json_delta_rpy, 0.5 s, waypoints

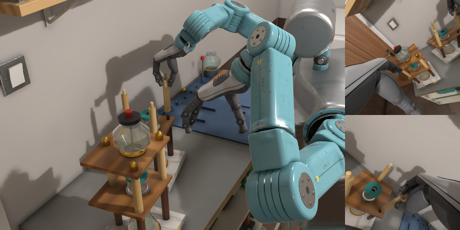R 531 -135 310, 3 1 -100, 93 -36 3, 12, tips 15 34 124, 24 61 125, 6 61 125. L 341 269 401, 0 0 -100, -100 0 0, 96, tips 15 12 123, 21 -106 124, 4 -106 125. Base. Camera 280 1045 878, 17 -85 -50, -98 -17 -6

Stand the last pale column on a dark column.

{"right": {"position": {"x": -0.1, "y": 0.0, "z": -17.6}, "rotation": {"roll": 0.0, "pitch": -0.1, "yaw": 0.0}, "grip": 0.01, "thumb": {"thumb_x": 3.1, "thumb_y": 22.9, "thumb_z": -9.0}, "index": {"index_x": -2.4, "index_y": -12.4, "index_z": -4.3}, "middle": {"middle_x": 0.5, "middle_y": -9.0, "middle_z": -4.4}}, "left": {"position": {"x": 0.0, "y": 0.1, "z": 0.0}}}
